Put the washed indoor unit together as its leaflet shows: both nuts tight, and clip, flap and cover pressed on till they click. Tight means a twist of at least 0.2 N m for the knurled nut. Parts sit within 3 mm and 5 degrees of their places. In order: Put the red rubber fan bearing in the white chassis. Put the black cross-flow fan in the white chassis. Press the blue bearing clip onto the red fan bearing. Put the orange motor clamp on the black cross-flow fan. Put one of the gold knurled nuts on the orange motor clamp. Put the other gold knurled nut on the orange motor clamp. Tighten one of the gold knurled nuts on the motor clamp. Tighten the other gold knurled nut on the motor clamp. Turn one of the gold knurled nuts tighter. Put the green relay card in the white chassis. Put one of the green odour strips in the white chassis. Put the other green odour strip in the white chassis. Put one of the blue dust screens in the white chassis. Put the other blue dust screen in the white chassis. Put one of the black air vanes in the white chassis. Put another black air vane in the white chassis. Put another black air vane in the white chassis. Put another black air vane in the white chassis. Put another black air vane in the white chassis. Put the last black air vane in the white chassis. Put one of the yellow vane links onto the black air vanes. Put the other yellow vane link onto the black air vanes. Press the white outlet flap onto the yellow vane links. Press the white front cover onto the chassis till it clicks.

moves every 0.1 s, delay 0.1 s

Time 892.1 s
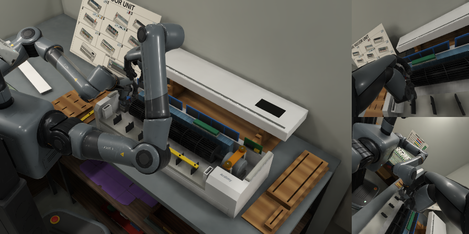C544 R467690494494600505414492550015t516531623i525563625m506562624r487540567e482706422 L455745525513599499467504406012t517474607i526434609m506456574r487460567e364694553

hold
hold
L495501505500505500500 B500500500
L489503510500510500500
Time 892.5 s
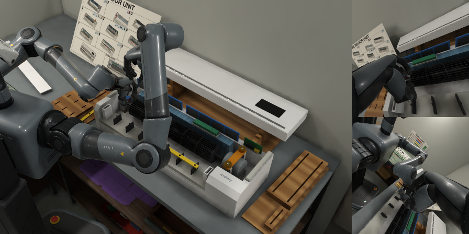C544 R467691495494600505413492550015t516531623i525563625m506562624r487540567e482706422 L454744526513599499467504406012t517474607i526434609m506456574r487460567e363694553

L484504515500514500500
L482504518500517501500
L481505519500518501500
L481505518500518500500
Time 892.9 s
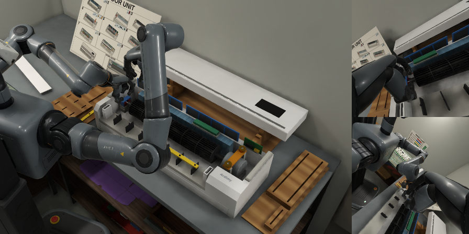C544 R467690495494600505413492550015t516531623i525563625m506562624r487540567e482706422 L448746531512599497449504414012t517474607i526434609m506456574r487460567e352696561

L481505518500518500500e460504516
L481504518500518501500
L481504518500518501500
L481505519499518500500
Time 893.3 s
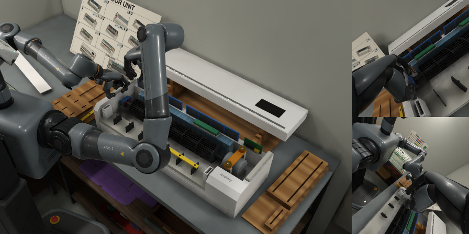C544 R467691495494600505413492550015t516531623i525563625m506562624r487540567e482706422 L440748539511599494427504432012t517474607i526434609m506456574r487460567e335698569

L481505519499518500500
L481505518500519501500
L481504518500519501500
L481505518500518500500e469499499
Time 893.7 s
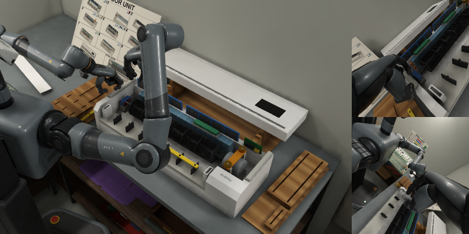C544 R467690495494600505413492550015t516531623i525563625m506562624r487540567e482706422 L432751547508599491411503455012t517474607i526434609m506456574r487460567e319701571

L481505518500518500500
L481505518500518501500
L482504518500518501500
L483505518500518501500
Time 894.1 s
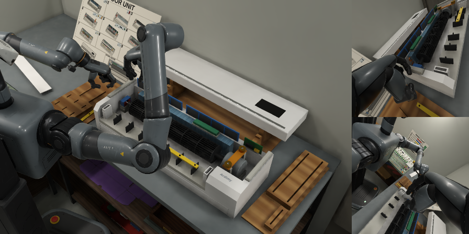C544 R467690495494600505413492550015t516531623i525563625m506562624r487540567e482706422 L423753555505599490402503482012t517474607i526434609m506456574r487460567e307701570

L484510516500519500500
L486516513500519500500
L490524510500519501500
L494530507500518501500
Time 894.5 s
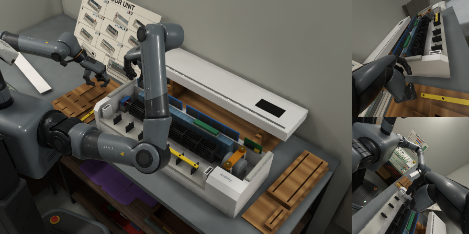C544 R467690495494600505413492550015t516531623i525563625m506562624r487540567e482706422 L416757562502599489401503510012t517474607i526434609m506456574r487460567e302704570

L498537503500518501500
L500541501501518501500e515522503
L500537501501514501500e515517502
L500530501500509500500
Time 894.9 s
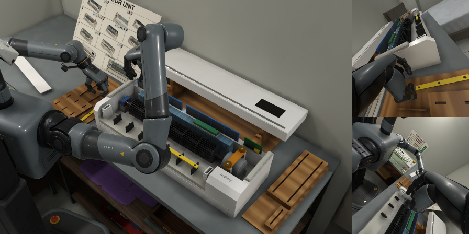C544 R467691495494600505413492550015t516531623i525563625m506562624r487540567e482706422 L414773564497599489407502537012t517474607i526434609m506456574r487460567e306713571

L499518500500504500500
L499506500
L500501500
hold
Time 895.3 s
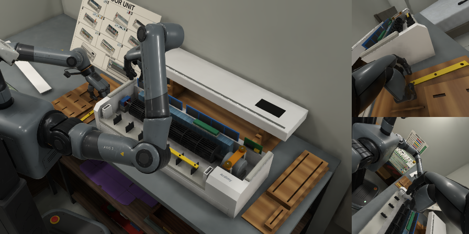C544 R467690495494600505413492550015t516531623i525563625m506562624r487540567e482706422 L414782564496599489410502544012t517474607i526434609m506456574r487460567e309718571

hold
hold
L501503500
L502507499
L501510499
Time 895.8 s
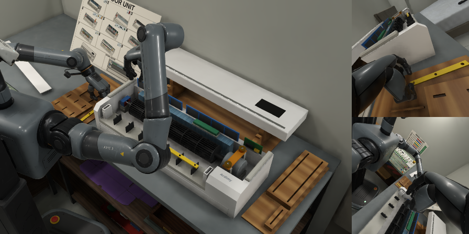C544 R467690495494600505413492550015t516531623i525563625m506562624r487540567e482706422 L415782564496599489410502544012t517474607i526434609m506456574r487460567e309718571

L500511500
L500510500
L500508500
L500506501
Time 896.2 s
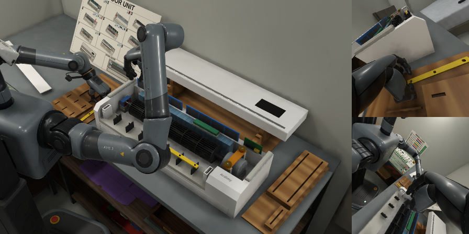C544 R467691495494600505413492550015t516531623i525563625m506562624r487540567e482706422 L415787564496599489410502544012t517474607i526434609m506456574r487460567e310720571

L500504500
L500502500
hold
hold
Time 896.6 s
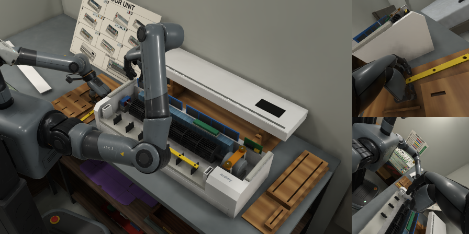C544 R467690495494600505413492550015t516531623i525563625m506562624r487540567e482706422 L415789564496599489410502544012t517474607i526434609m506456574r487460567e310721571

Lt500498500i500503500
Lt500495500i499505500
hold
Li499505500
Li499505500
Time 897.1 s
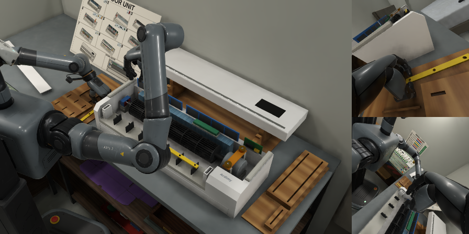C544 R467691495494600505413492550015t516531623i525563625m506562624r487540567e482706422 L415789564496599489410502544006t517469607i525439609m506456574r487460567e310721571

Lt500499500i499505500
Lt500498500i500503500
Lt500500499i500501499
Lt501498498i500503497m500500497r500500497
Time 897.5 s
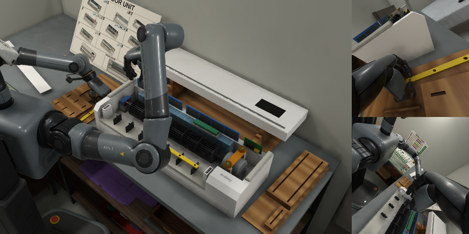C544 R467690495494600505413492550015t516531623i525563625m506562624r487540567e482706422 L415789564496599489410502544003t517469608i525443610m506456574r487460567e310721571

hold
Lt501495499i500505498m500500497r500500497
Lm500500497r500500497
L500498500m500500497r500500497
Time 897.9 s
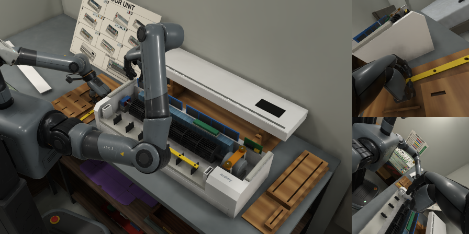C544 R467691495494600505413492550015t516531623i525563625m506562624r487540567e482706422 L415789564496599489410502544002t517468607i525443609m506456571r487460564e310721571

L501498502m500500497r500500497
L503498505m500500497r500500497
L507499509m500500497
L510500513m500500497r500499497
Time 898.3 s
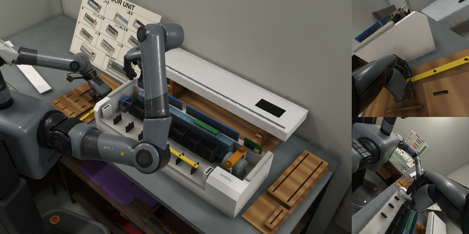C544 R467690495494600505413492550015t516531623i525563625m506562624r487540567e482706422 L416788566496599489410502544002t517468607i525444609m506456567r487460560e311721571

L511500515
L511499515m500499498e514501500
L509499513m500499498r500499499e512499500
L506500509e509499500
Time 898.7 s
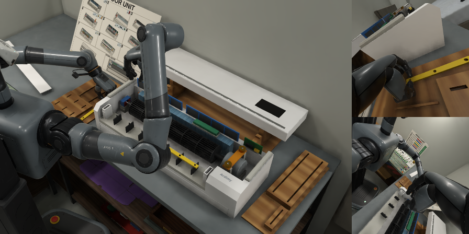C544 R467690495494600505413492550015t516531623i525563625m506562624r487540567e482706422 L421788572496599489410502544002t517468607i525444609m506455564r487459557e317722571

L504501505
L502501503
hold
hold
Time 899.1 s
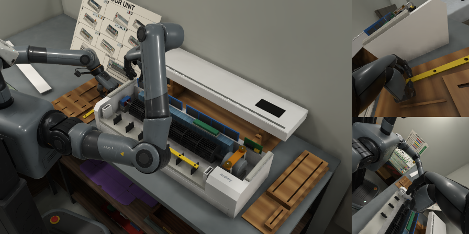C544 R467691495494600505413492550015t516531623i525563625m506562624r487540567e482706422 L422789574496599489410501544002t517468607i525444609m506455563r487458557e320723571

Lt501497499i500503499
Lt500499500i500501500
Lt500501500i500499500
Lt500502500i500498500
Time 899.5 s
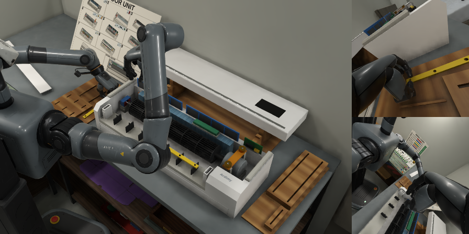C544 R467691495494600505413492550015t516531623i525563625m506562624r487540567e482706422 L422788574496599489410502544003t517468608i525444609m506455563r487458557e320723571

Lt500502500i500497500
Lt500503500i500497500
Lt500506500i501493500m500501503r500501502
L500500500t500504500i501493500m500500506r500501505
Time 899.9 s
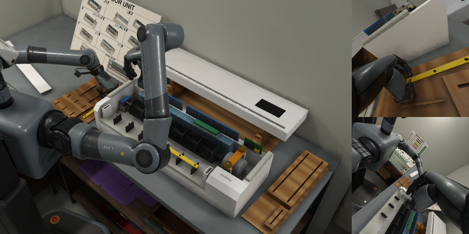C544 R467691495494600505413492550015t516531623i525563625m506562624r487540567e482706422 L422789574496599489410501544007t517471607i525440609m506455563r487458557e320723571

Lt500502500m500500506r500502506
Lm500500506r500501506
Lt500499500m500500505r500501505
Lm500501505
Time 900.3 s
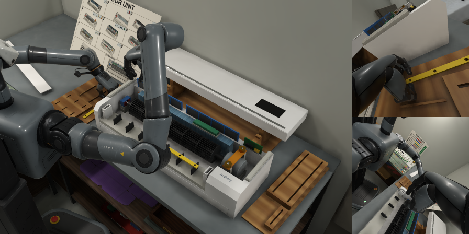C544 R467691495494600505413492550015t516531623i525563625m506562624r487540567e482706422 L422789574496599489410501544013t517474607i526434609m506456571r487460564e320723571

Lr500500502
hold
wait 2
L500499499
L498493497
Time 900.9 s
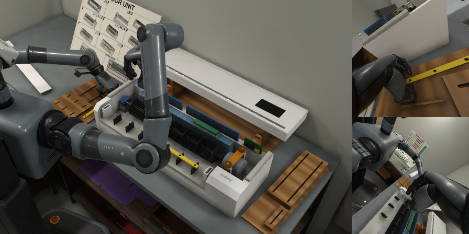C544 R467691495494600505413492550015t516531623i525563625m506562624r487540567e482706422 L422789574496599489410501544012t517474607i526434609m506456575r487460566e320723571

L495486494
L489481488500501500500
L484482481
L485489482500501500500
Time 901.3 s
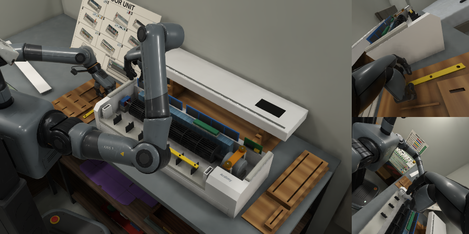C544 R467691495494600505413492550015t516531623i525563625m506562624r487540567e482706422 L419782570496599489411501545012t517474607i526434609m506456575r487460566e316720571

L490497487
L495502494
L498503499
hold
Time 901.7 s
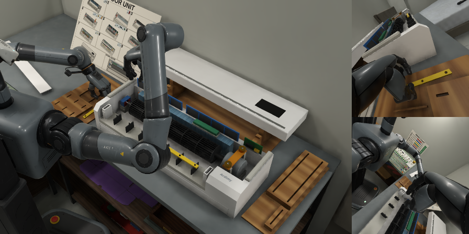C544 R467691495494600505413492550015t516531623i525563625m506562624r487540567e482706422 L415781565496599489411502545012t517474607i526434609m506456575r487460566e310718571

hold
hold
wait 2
L500504501500501500500
L500509501
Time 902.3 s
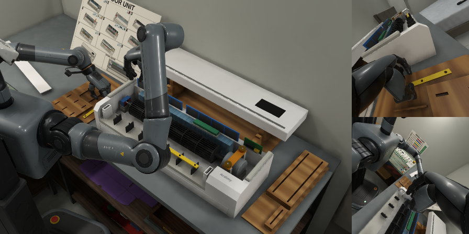C544 R467691495494600505413492550015t516531623i525563625m506562624r487540567e482706422 L415781565496599489411502545012t517474607i526434609m506456575r487460566e310718571

L500511501500501500500e502502500
L500511501
L500510500
L500509499
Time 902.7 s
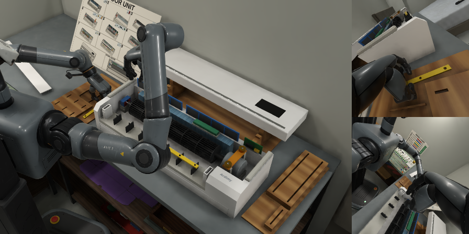C544 R467691495494600505413492550015t516531623i525563625m506562624r487540567e482706422 L415786566496599489412501547012t517474607i526434609m506456575r487460566e311720571

L500506500
L500504500
hold
hold
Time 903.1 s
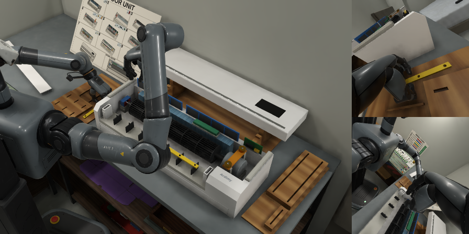C544 R467690495494600505413492550015t516531623i525563625m506562624r487540567e482706422 L415788566496599489412502547012t517474607i526434609m506456575r487460566e311721571

hold
Lt500495500i499505500
hold
Li499505500
Li499505500
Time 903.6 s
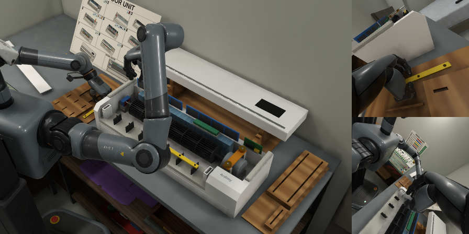C544 R467691495494600505413492550015t516531623i525563625m506562624r487540567e482706422 L415789566496599489412502547006t517470608i525438609m506456575r487460566e311721571

Lt500499500i499505500
Lt500499500i499505500
Li500501499
Lt500499499i500502498
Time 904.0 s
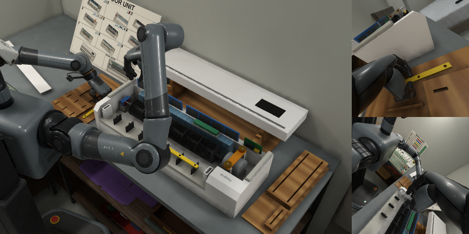C544 R467690495494600505413492550015t516531623i525563625m506562624r487540567e482706422 L415788566496599489412502547002t517469608i525443610m506456575r487460566e311721571

Lt501497498i500503497m500500497r500500498
Li500503498r500500497
L500497500t501497499i500504499m500500497
L500491500m500500497r500500497
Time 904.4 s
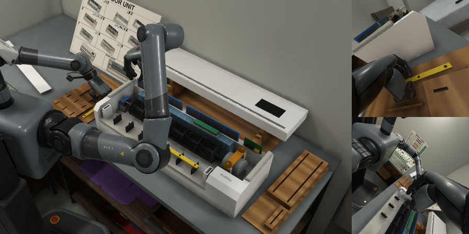C544 R467691495494600505413492550015t516531623i525563625m506562624r487540567e482706422 L415788566496599489412502547002t517468607i525443608m506456572r487460564e311721571

L500481500500497500500t500496499m500500497
L500472499500494500500t500495498i499505498m500500497r500500497
L500462499500490500500t501494498i500506497m500500497r500500497e488478500
Re500499500 L499453500500486500500e486471499
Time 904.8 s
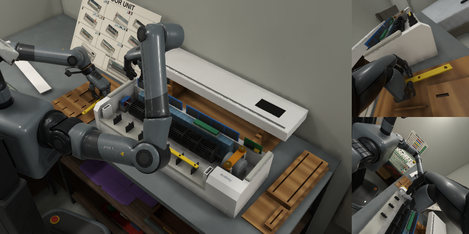C544 R467691495494600505413492550015t516531623i525563625m506562624r487540567e482706422 L415779566497599489409501541002t517468607i525444609m506456569r487460561e309718571

L500449498500483500500t501493498i500507497m500500497r500499498e487470498
L502450495499482500500e487470496
L506457491499482500500
L509467486500481500500t501493497m500499498r500499498
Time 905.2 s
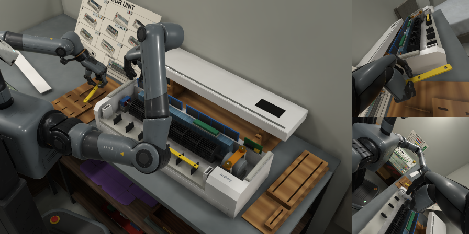C544 R467691495494600505413492550015t516531623i525563625m506562624r487540567e482706422 L416757565500599489401502516001t517468608i525444610m506456566r487459559e304705570

L512478481500481500500
L515487476500481500500
L518494473500481499500
L520498471500481499500
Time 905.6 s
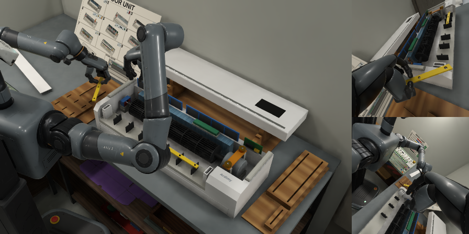C544 R467690495494600505413492550015t516531623i525563625m506562624r487540567e482706422 L422748555503599489401501487002t517468608i525444610m506455564r487458557e305696569

L520500470499481500500
L520500469499480500500
L520500470500480500500
L520500470500481499500
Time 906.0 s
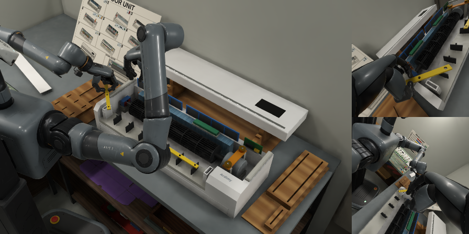C544 R467690495494600505413493550015t516531623i525563625m506562624r487540567e482706422 L431748542506599490409501459002t517468608i525444610m506455564r487458557e318695570

L520500470500481499500
L520500469500481500500
L520500469500481500500
L520500469500481500500e548491480
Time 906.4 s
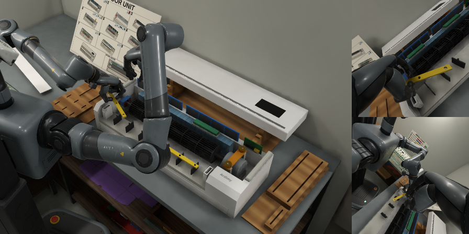C544 R467690495494600505413493550015t516531623i525563625m506562624r487540567e482706422 L440748529509599492424501434002t517468608i525444610m506455564r487458557e337694567

L519503472500482500500
L516508475501482500500
L511514482501485500500
L505519492500491499500
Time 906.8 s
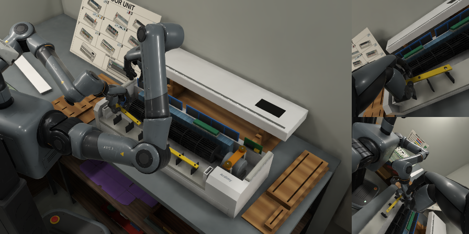C544 R467691495494600505413492550015t516531623i525563625m506562624r487540567e482706422 L447751517510599495445502416002t517468608i525444610m506455564r487458557e356692558

L501516500500496499500
L499509502
hold
hold
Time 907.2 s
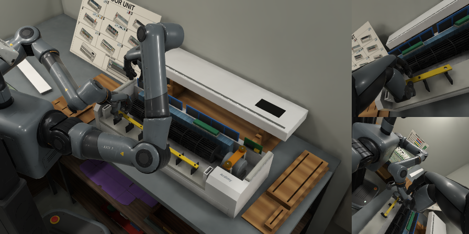C544 R467690495494600505413492550015t516531623i525563625m506562624r487540567e482706422 L448756517511599496451502413002t517468608i525444610m506455564r487458557e361695555

hold
hold
hold
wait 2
L500503499498499500500
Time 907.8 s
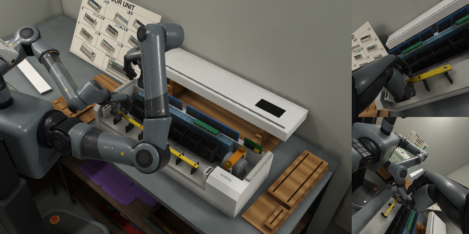C544 R467691495494600505413492550015t516531623i525563625m506562624r487540567e482706422 L448756516511599496450502413002t517468608i525444610m506455564r487458557e361695555

L500507498497498500500
L500508499497498500500
L500507499497499500500
L500505500
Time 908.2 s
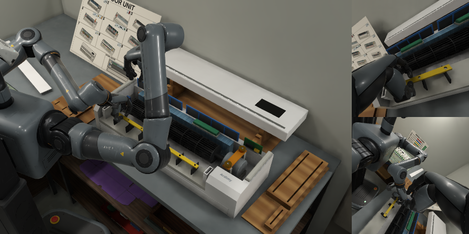C544 R467691495494600505413492550015t516531623i525563625m506562624r487540567e482706422 L448759516511599492453498412002t517468608i525444610m506455564r487458557e361697555

L500504501
L501503501
L501502501
L500502502
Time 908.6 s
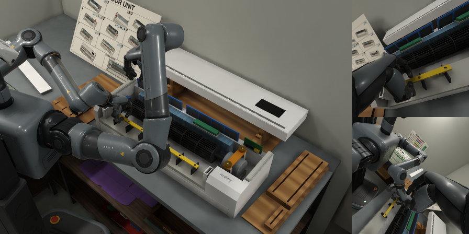C544 R467691495494600505413492550015t516531623i525563625m506562624r487540567e482706422 L449761516511599491452497412002t517468608i525444610m506455564r487458557e361698556

L500503502
L499503501
L499503499
L500504499e501498499
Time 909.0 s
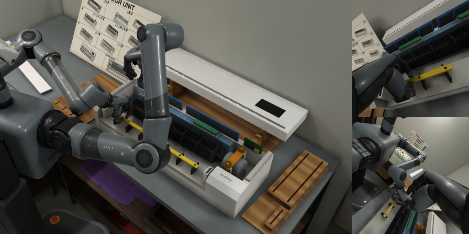C544 R467691495494600505413492550015t516531623i525563625m506562624r487540567e482706422 L448762516511599491452497412002t517468608i525444610m506455564r487458557e361699556

L500505500
L500503500
hold
hold
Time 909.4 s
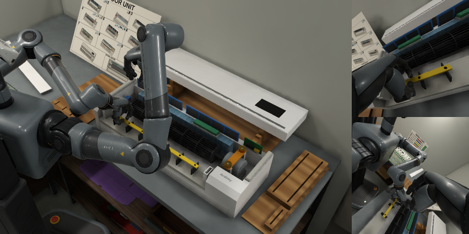C544 R467691495494600505413492550015t516531623i525563625m506562624r487540567e482706422 L448764516511599491452497412002t517468608i525444610m506455564r487458557e362698556

R500510503502499503500 Lt501495498i500505497r500499500
R500521506503497507500 Lt500498499i500502499
R502528508504496509500 Lt500501500i500499500r500501500
R502531509505496509500 Lt500502500i500498500r500501500
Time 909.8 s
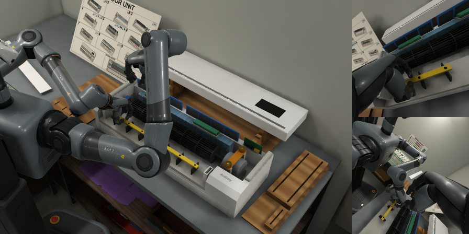C544 R467696497487599508413485547015t516531623i525563625m506562624r487540567e482710421 L448764516511599491452497412002t517468608i525444610m506455564r486457557e362698556

R501532510505497510500 Lt500503500i500497500
R500532510505497510500e496520493 L499500500t500505500i501492500m500501504r500501503
R500532509506496510500 Lt500506501i501491500m500500506r500501505
R501532509506496509500 Lt500503500m500500506r500502506
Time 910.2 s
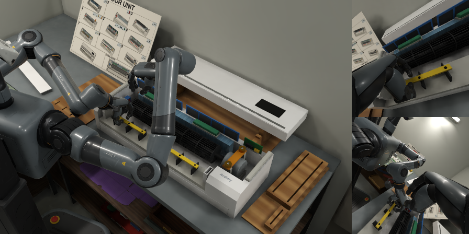C544 R467711501472595514414469540015t516531623i525563625m506562624r487540567e481719418 L448764516511599491452497412008t517472608i525439610m506456566r487459558e362698556

R501531510505496509500 Li500497499m500500506r500501506
R501531510505496510500 L500498500m500501505r500500505
R501532509505496510500e497516500 L500490500
R501532509505496509500e497514500 L500481500m500500502
